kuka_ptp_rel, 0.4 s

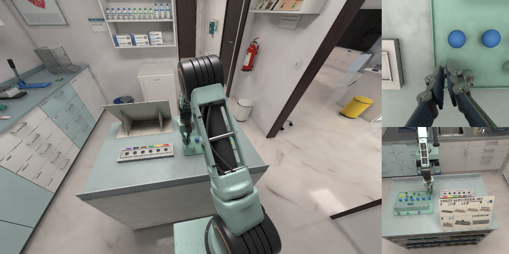R joints -13 41 -8 98 8 42 -14, 545 64 933, 0 0 -100, 25 -97 0, 7. Torso joints 430. Base. Camera 2 122 1572, 72 -11 -68, -16 -99 0

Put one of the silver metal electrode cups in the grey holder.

PTP_REL {A1 -5.94, A2 0.04, A3 2.96, A4 -3.25, A5 -0.47, A6 1.72, A7 -4.27}
GRIP(0.0)
